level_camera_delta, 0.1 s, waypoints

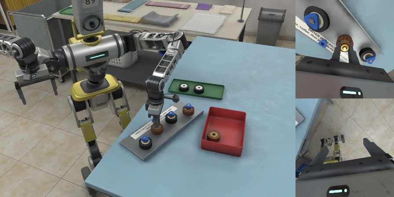R -452 610 885, 0 100 0, -89 0 -45, 110. L 3 822 944, 0 100 0, -24 0 -97, 23. Base. Camera 891, -3 59 81, 100 5 0

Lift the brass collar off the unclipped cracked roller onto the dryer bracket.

R500500500 L498487500500501500477 B500500500
